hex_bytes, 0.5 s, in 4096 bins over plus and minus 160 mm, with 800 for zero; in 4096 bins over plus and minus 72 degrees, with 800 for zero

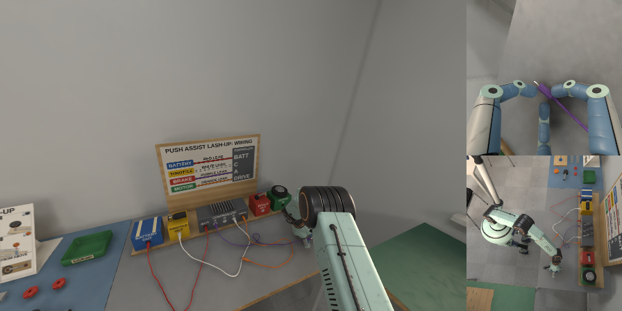R 394 727 586, 50 86 14, -83 52 -20, 25, tips 0 -20 133, 18 10 133, -18 10 132. Base. Head -19 23. Camera 739, 0 39 92, 100 0 0

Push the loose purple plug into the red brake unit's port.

80182D854800800800D30800800800800800800800800800800800800800800
